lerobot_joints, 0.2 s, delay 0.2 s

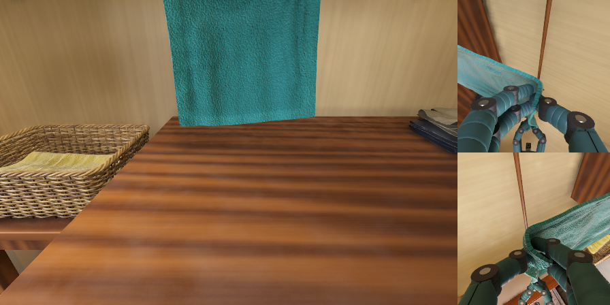R joints 105 76 -37 112 -97 59 47, 573 -101 1232, 70 61 -38, -47 -1 -88, 0, tips 0 -6 146, 12 4 147, -12 7 149. L joints 105 76 -36 113 -97 58 47, 567 97 1238, 69 -62 -36, 46 0 89, 0, tips 0 3 146, 12 -8 147, -12 -5 146. Torso joints 399. Base. Head 0 24. Camera 190 0 959, 91 0 -41, 0 -100 0
{"right_j1.pos": 105.5, "right_j2.pos": 76.3, "right_j3.pos": -36.6, "right_j4.pos": 112.3, "right_j5.pos": -96.9, "right_j6.pos": 58.8, "right_j7.pos": 46.5, "right_grip.pos": 0, "right_thumb_x.pos": 0.0, "right_thumb_y.pos": -5.5, "right_thumb_z.pos": 146.0, "right_index_x.pos": 11.5, "right_index_y.pos": 4.3, "right_index_z.pos": 147.1, "right_middle_x.pos": -11.5, "right_middle_y.pos": 7.0, "right_middle_z.pos": 148.7, "left_j1.pos": 105.2, "left_j2.pos": 76.3, "left_j3.pos": -35.5, "left_j4.pos": 113.0, "left_j5.pos": -96.8, "left_j6.pos": 58.4, "left_j7.pos": 47.4, "left_grip.pos": 0, "left_thumb_x.pos": 0.0, "left_thumb_y.pos": 3.3, "left_thumb_z.pos": 145.5, "left_index_x.pos": 11.5, "left_index_y.pos": -8.4, "left_index_z.pos": 147.5, "left_middle_x.pos": -11.5, "left_middle_y.pos": -4.9, "left_middle_z.pos": 146.4, "t1.pos": 398.9, "forward.pos": 0.0, "left.pos": 0.0, "turn_left.pos": 0.0, "pan.pos": 0.1, "tilt.pos": 24.0}

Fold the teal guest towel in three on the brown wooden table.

{"right_j1.pos": 103.1, "right_j2.pos": 76.7, "right_j3.pos": -37.0, "right_j4.pos": 114.1, "right_j5.pos": -98.6, "right_j6.pos": 57.7, "right_j7.pos": 48.3, "right_grip.pos": 0, "right_thumb_x.pos": 0.0, "right_thumb_y.pos": 21.6, "right_thumb_z.pos": 129.0, "right_index_x.pos": 11.5, "right_index_y.pos": -16.6, "right_index_z.pos": 135.7, "right_middle_x.pos": -11.5, "right_middle_y.pos": -18.2, "right_middle_z.pos": 135.4, "left_j1.pos": 103.8, "left_j2.pos": 76.5, "left_j3.pos": -35.8, "left_j4.pos": 114.0, "left_j5.pos": -97.5, "left_j6.pos": 58.1, "left_j7.pos": 48.7, "left_grip.pos": 0, "left_thumb_x.pos": 0.0, "left_thumb_y.pos": -22.1, "left_thumb_z.pos": 129.7, "left_index_x.pos": 11.5, "left_index_y.pos": 14.2, "left_index_z.pos": 135.9, "left_middle_x.pos": -11.5, "left_middle_y.pos": 14.8, "left_middle_z.pos": 135.4, "t1.pos": 398.8, "forward.pos": 0.0, "left.pos": 0.0, "turn_left.pos": 0.0, "pan.pos": 0.1, "tilt.pos": 24.0}
